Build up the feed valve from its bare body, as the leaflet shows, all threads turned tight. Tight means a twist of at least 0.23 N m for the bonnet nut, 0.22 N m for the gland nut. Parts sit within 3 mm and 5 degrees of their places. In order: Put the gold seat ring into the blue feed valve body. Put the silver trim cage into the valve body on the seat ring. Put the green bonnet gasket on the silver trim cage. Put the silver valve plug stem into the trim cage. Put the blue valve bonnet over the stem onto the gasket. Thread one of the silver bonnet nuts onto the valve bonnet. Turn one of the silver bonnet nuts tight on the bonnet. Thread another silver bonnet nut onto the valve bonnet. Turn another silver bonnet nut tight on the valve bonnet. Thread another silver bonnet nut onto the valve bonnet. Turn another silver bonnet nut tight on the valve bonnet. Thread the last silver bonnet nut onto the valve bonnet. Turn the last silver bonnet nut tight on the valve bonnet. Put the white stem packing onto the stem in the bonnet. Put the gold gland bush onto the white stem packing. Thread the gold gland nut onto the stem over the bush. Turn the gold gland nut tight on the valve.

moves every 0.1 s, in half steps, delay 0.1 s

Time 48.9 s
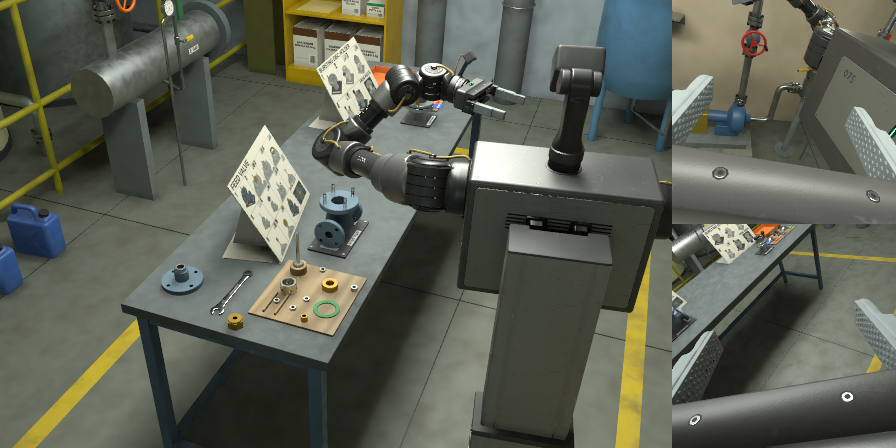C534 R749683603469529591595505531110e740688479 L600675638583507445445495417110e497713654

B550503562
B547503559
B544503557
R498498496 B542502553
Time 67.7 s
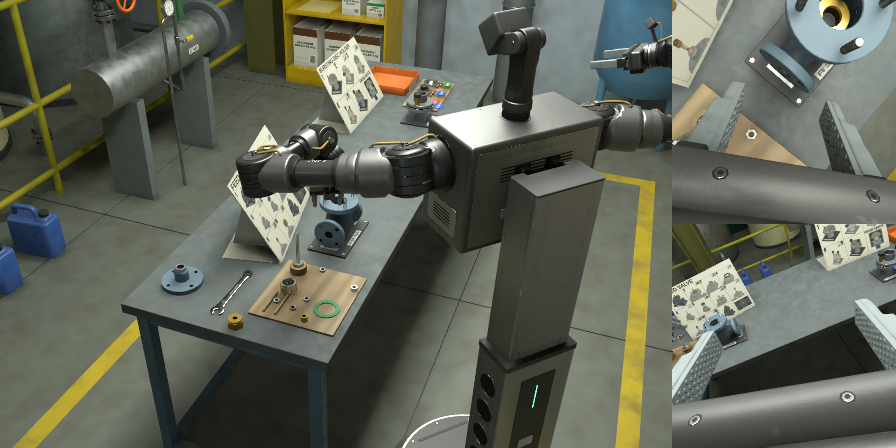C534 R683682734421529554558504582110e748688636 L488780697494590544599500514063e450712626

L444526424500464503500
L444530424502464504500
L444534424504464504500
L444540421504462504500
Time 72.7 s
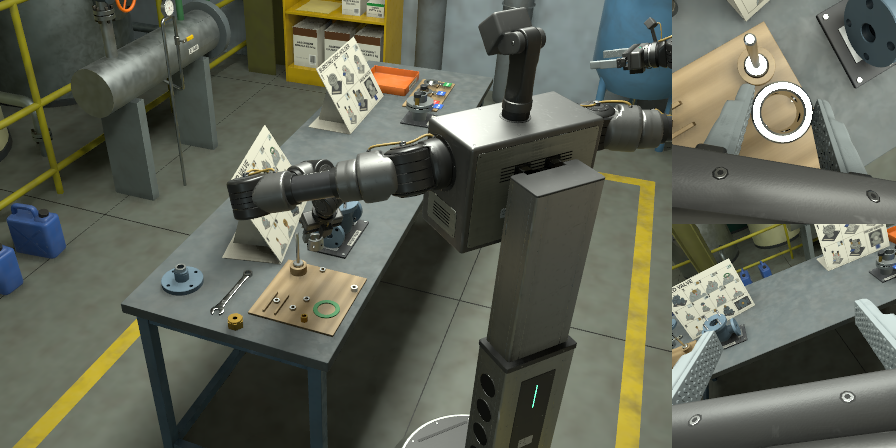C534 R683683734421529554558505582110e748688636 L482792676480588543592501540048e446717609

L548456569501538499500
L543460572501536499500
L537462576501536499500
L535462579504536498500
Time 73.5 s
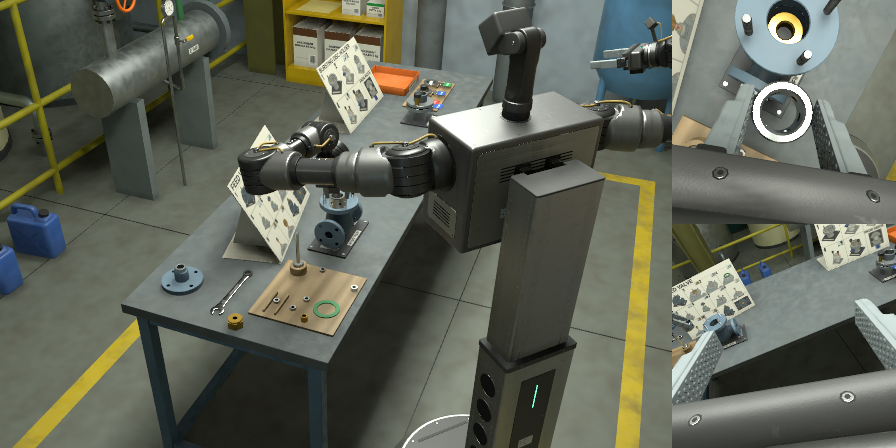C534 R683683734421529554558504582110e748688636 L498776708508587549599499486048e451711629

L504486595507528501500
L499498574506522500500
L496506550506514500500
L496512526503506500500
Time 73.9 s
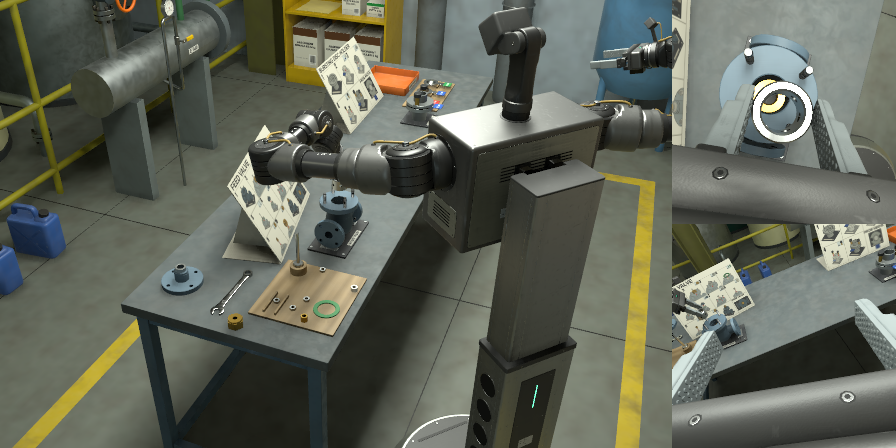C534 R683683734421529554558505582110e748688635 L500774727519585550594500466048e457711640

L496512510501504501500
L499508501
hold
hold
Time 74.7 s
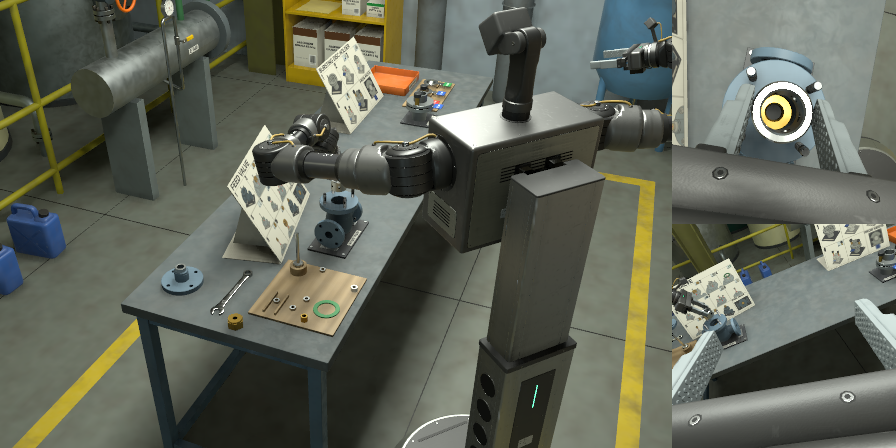C534 R683683734421529554558505582110e748688636 L500779731520584550592500462048e458713641

L499548499501498499500
L500534497
L500520497
L500514500
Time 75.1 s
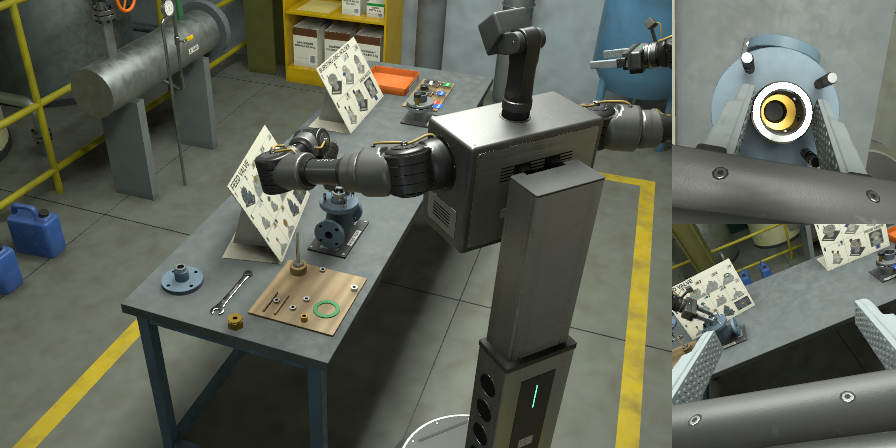C534 R683683734421529554558505582110e748688636 L500788731521584550593500462048e460719640

L500518500
L501520499
L501518499
L500512500
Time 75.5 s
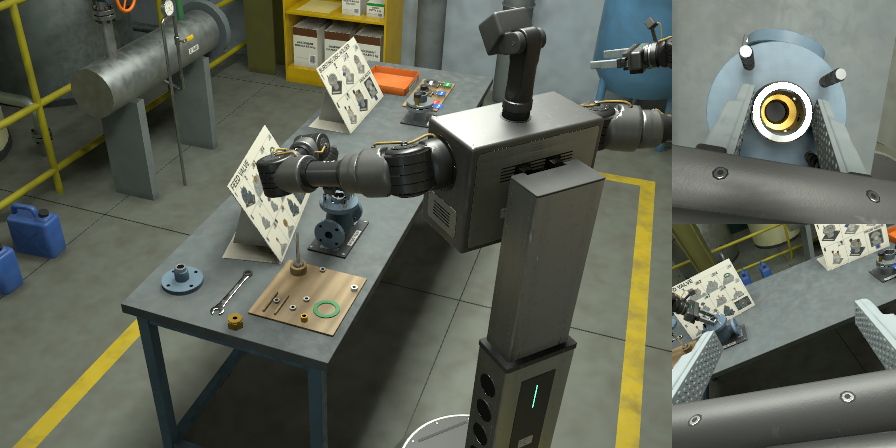C534 R683683734421529554558505582110e748688636 L500792731520584551593500463048e461721640

hold
hold
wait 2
L500498497500500500510
L500498497500500500507
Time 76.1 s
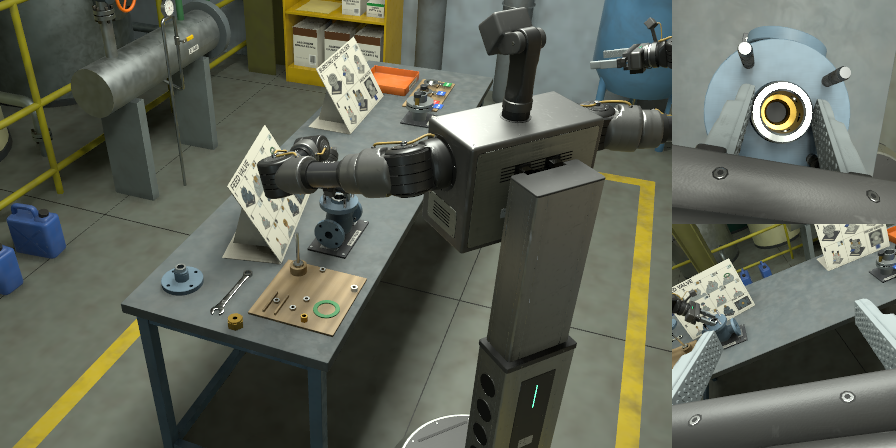C534 R683683734421529554558505582110e748688636 L500793731520584550593500463048e461722640

hold
hold
L500500500
hold
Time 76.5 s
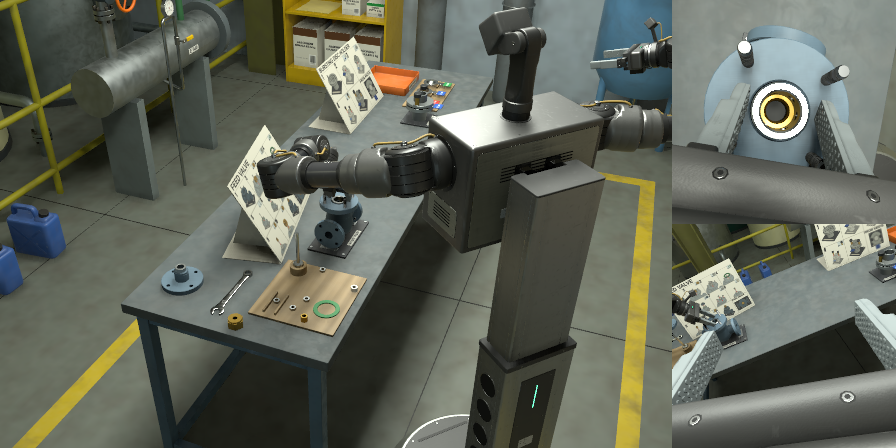C534 R683683734421529554558504582110e748688636 L500793731520584551593500463055e461722640

hold
L499474499
L500446494500498500503
L496426478497490500500
L494430452494484500511
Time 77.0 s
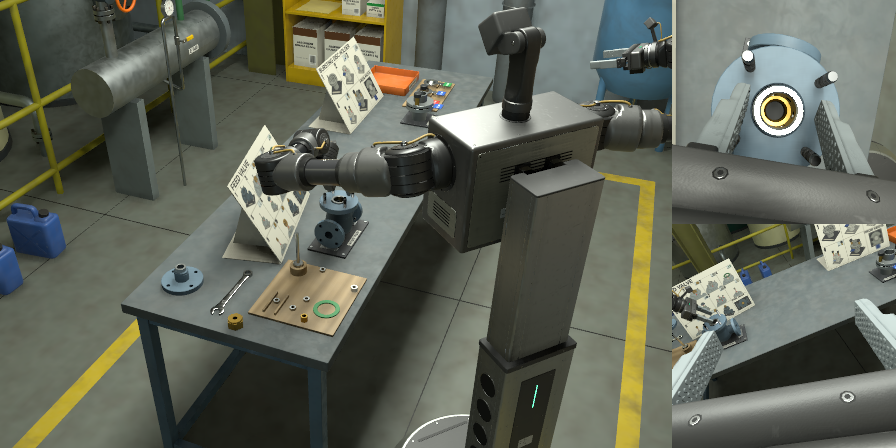C534 R683683734421529554558505582110e748688636 L500786730520584551593500464055e460719640

L490450424494480500500
L485480402494476500508
L485506390494474500500
L486520392496472499509e473500436
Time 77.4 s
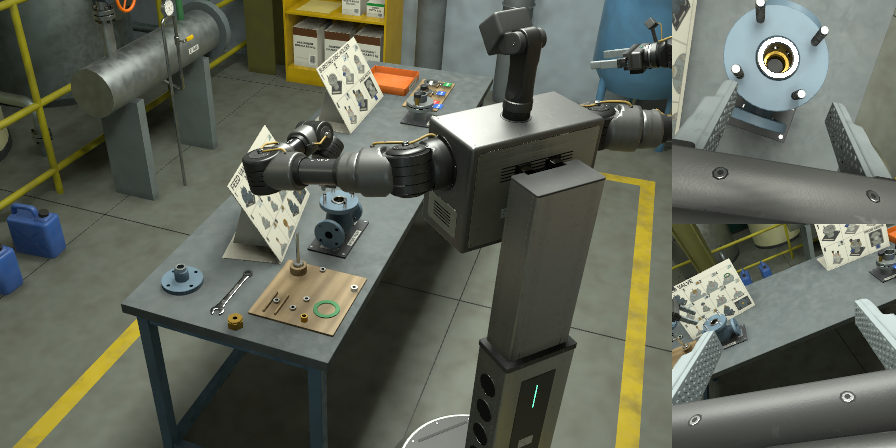C534 R683683734421529554557505582110e748688636 L497778713511586550598499479074e453714631

L486532395496470499500
L486538395496468502506
L488542399496468502500
L488544399497468500500
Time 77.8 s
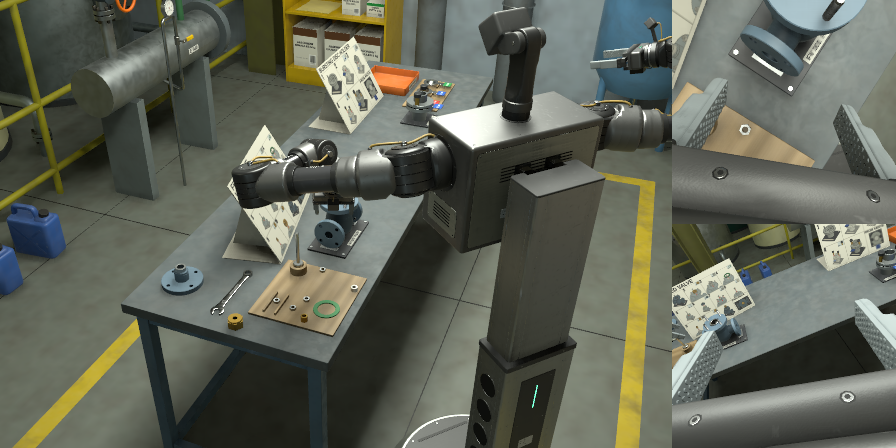C534 R683683734421529554557505582110e748688636 L495784691500587549600499501089e448715618

L487548397499468501500
L485550399499468501500
L487552403500468500500
L488554404501470501500
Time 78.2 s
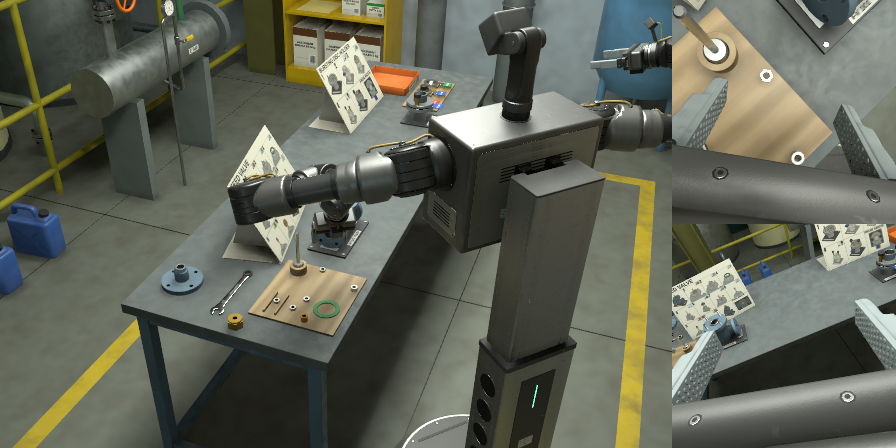C534 R683683734421529554557504582110e748688636 L492794670488587547597500524089e447720606

L490550414501474501500
L493544424501478501500
L493540435503482500500
L494536444503486500500
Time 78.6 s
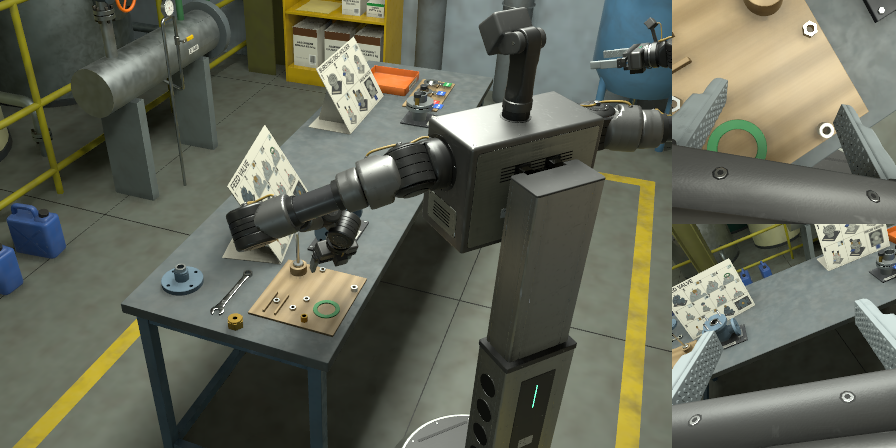C534 R683683734421529554557505582110e748688636 L490805653479587545591500542089e448727589

L491530452503488503500
L492528458503488503500e531528423
L491528462503490503500e530530441
L490528469504492501500e528530456
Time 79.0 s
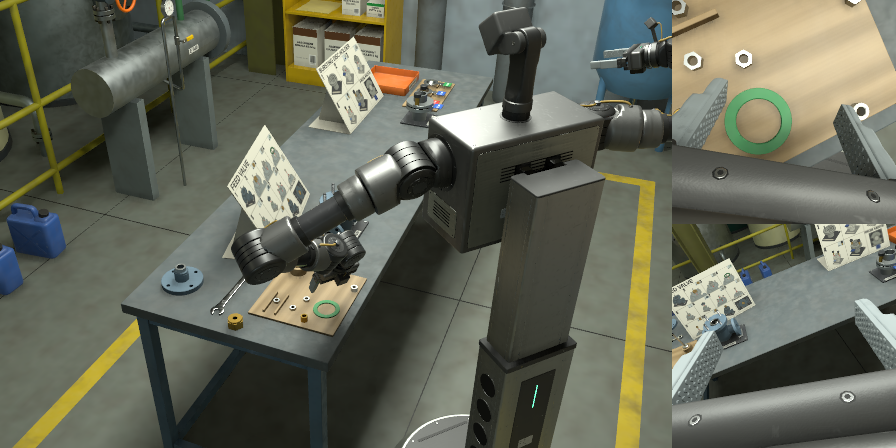C534 R683682734421529554558504582110e748688636 L489812641474586543586500551089e453732568

L491526476504494501500e525528469
L495518488501496501500e517520483
L497510497501498501500e509512492
hold
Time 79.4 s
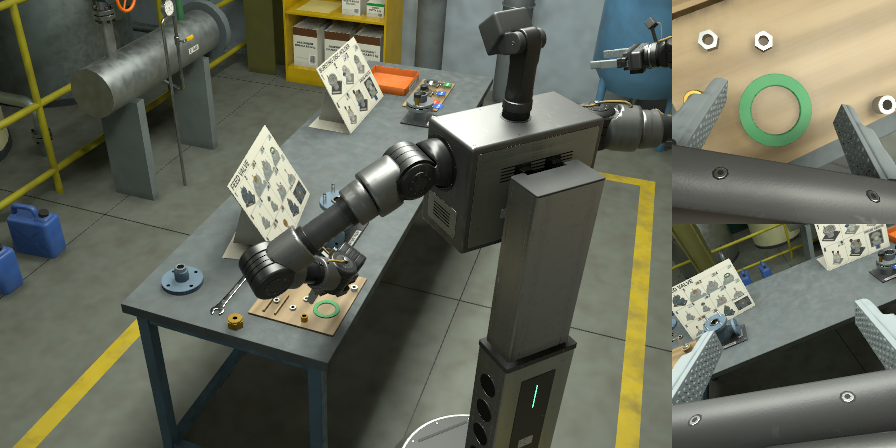C534 R683682734421529554558504582110e748688636 L488816637472586543584500554089e458737562

hold
L500500500
hold
hold
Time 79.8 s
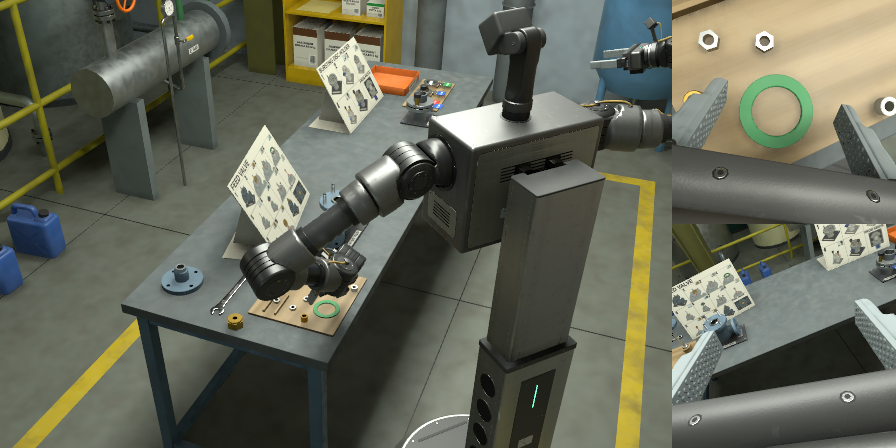C534 R683683734421529554558505582110e748688636 L488817637472585544584500554089e458738561

L500510500
L500526500
L500538500
L500540500
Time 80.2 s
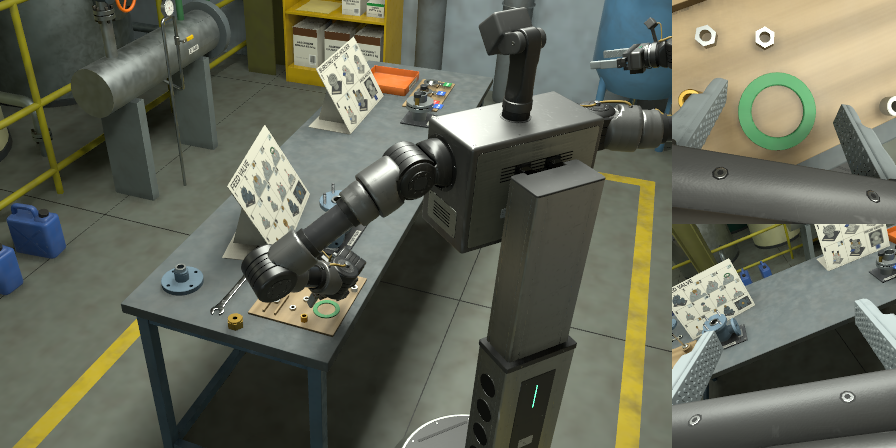C534 R683683734421529554558504582110e748688636 L488820637472585544584500554089e459739561

L501534499
L501522499
L500512500
L500504500
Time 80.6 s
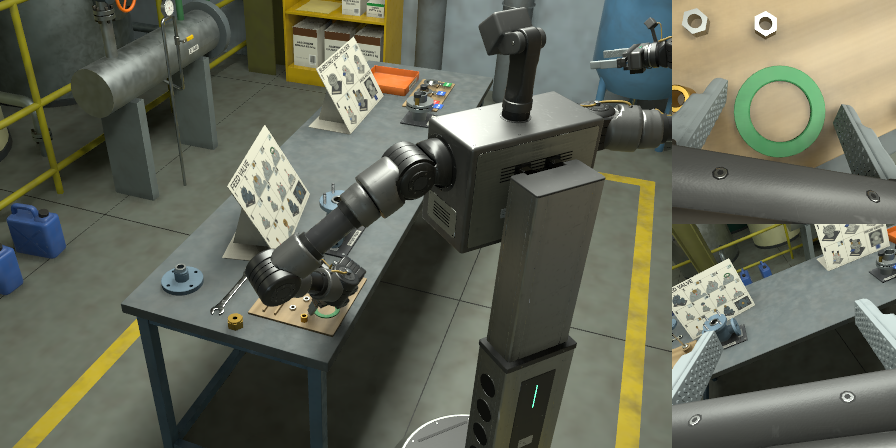C534 R683683734421529554558504582110e748688636 L488826637472585544584500554089e461742562

hold
hold
L500500500500500500460
L500500500500500500460
L500500500500500500460
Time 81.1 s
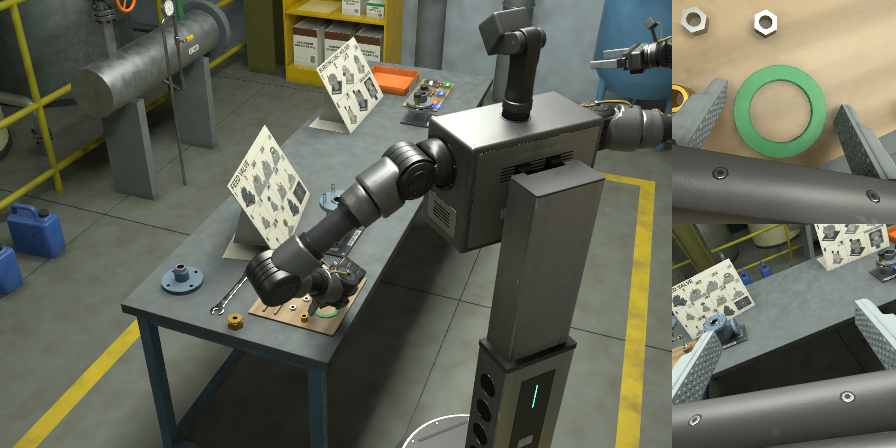C534 R683683734421529554558504582110e748688636 L488827637472585544584500554085e461743562

L500500500500500500490
L500500500500500500490
L500500500500500500490
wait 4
L497472503
L496446507500498500500
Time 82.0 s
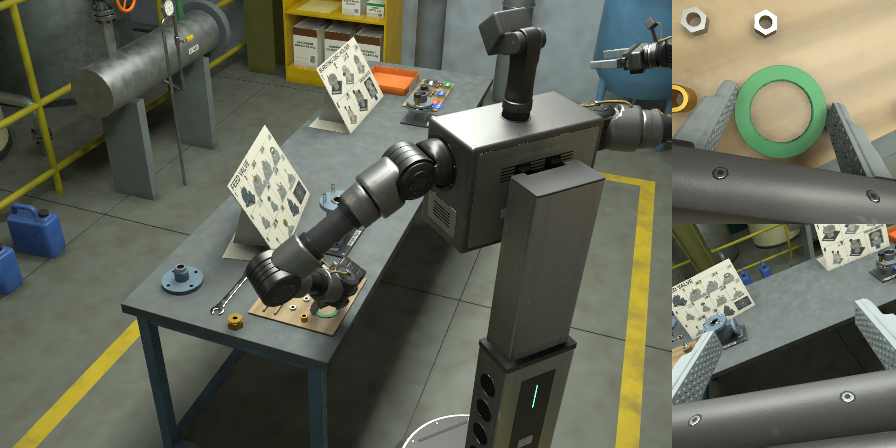C534 R683683734421529554558504582110e748688636 L488826637472586544584500554074e461743562

L492438515499496499500
L490446523499494499500
L488448529500494500500
L493454529499494499500e458452554
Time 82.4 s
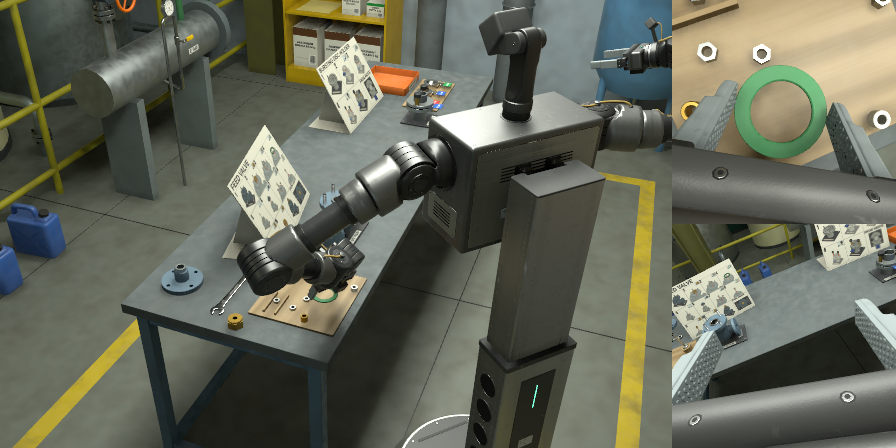C534 R683683734421529554558504582110e748688636 L486814640471586542582500557074e457736564

L496464526500494497500e457448579
L496474520e462454597
L491482516497496500500e470464612
L490486515497496500500e482468623
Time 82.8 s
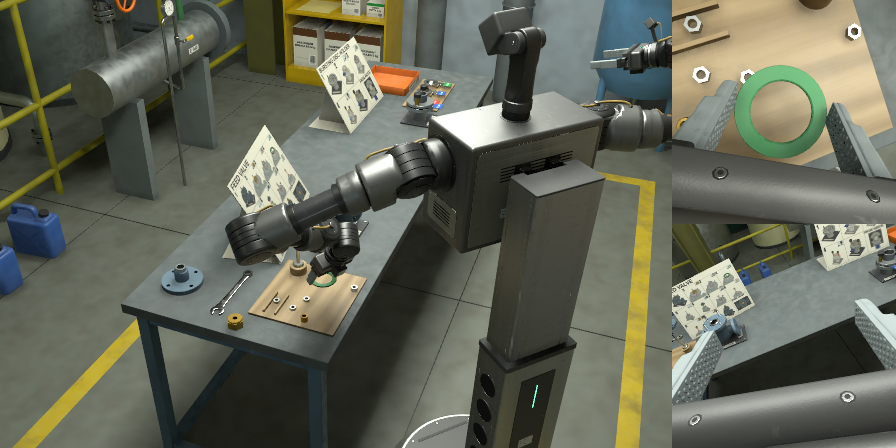C534 R683683734421529554558504582110e748688635 L486806646470586542581499559074e449727578

L484482518497494500500e491468628
L483482519497494500500e499464619
L484478534497492500500e507454631
L484466555497490500500e519430653
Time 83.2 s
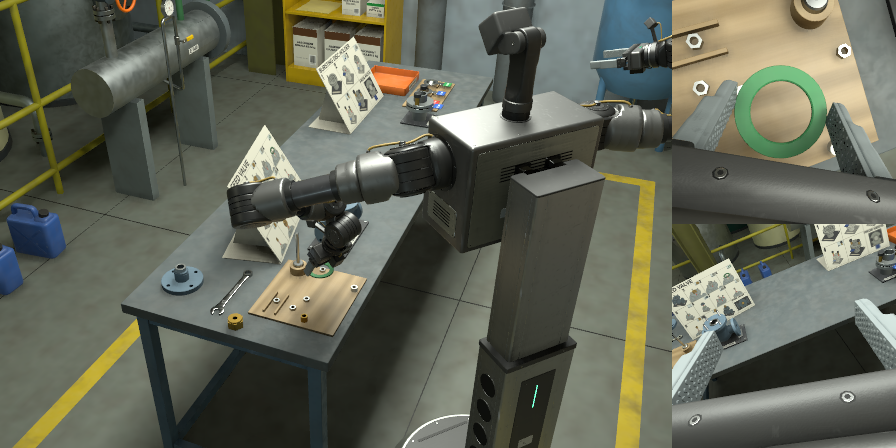C534 R683683734421529554558504582110e748688636 L484802651469586541578498562074e446720601

L481452576496486502500e527408660
L480448592496484502500e538390641
L486450600497482503500e540404618
L496454601499482501500e547416601
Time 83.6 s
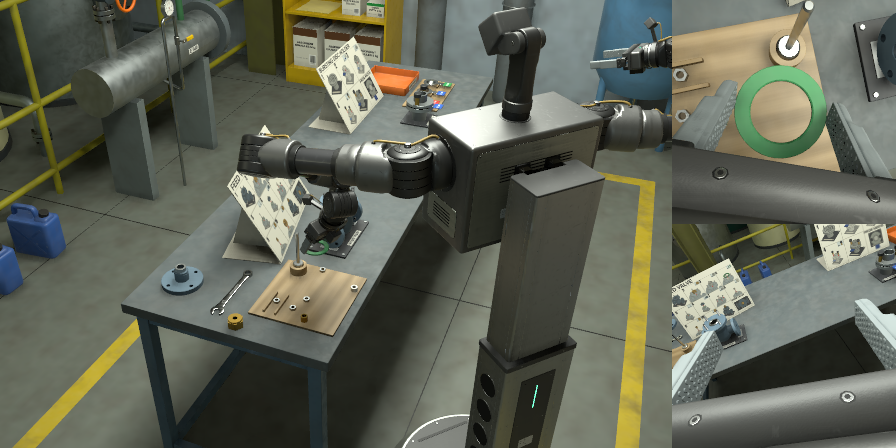C534 R683683734421529554558504582110e748689636 L480792667465586537572499569074e450703630

L503456602500482500500e552426589
L508462603500484500500e553444573
L514464605500484500500
L522468608500484500500
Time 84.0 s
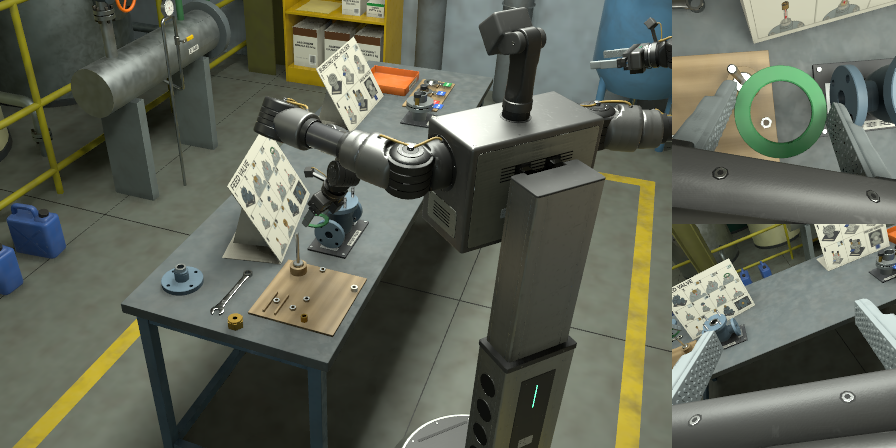C534 R683683734421529554558504582110e748688636 L481783689460586532563500578074e461688649

L528474605500484500500e574464571
L535478603501486501500e582472573
L540482602501488501500e585486567
L547492598501488501500e583508560
